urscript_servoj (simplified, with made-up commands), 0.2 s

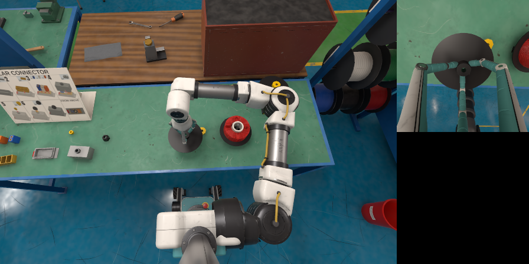R joints 97 20 -88 104 -87 93 21, 419 46 115, 0 -1 -100, -46 -89 1, 32, tips 0 -20 196, 20 11 198, -21 11 198. Torso joints 305. Base. Camera 96 -6 984, 36 -1 -93, -5 -100 0
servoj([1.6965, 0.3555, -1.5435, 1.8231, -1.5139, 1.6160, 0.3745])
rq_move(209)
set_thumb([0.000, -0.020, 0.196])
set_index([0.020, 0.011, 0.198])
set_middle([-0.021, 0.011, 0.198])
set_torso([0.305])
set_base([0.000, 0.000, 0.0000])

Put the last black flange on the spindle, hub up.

servoj([1.7315, 0.5200, -1.5207, 1.8890, -1.4733, 1.6622, 0.2786])
rq_move(231)
set_thumb([0.000, 0.008, 0.186])
set_index([-0.020, -0.013, 0.178])
set_middle([0.020, -0.014, 0.177])
set_torso([0.306])
set_base([0.000, 0.000, -0.0001])
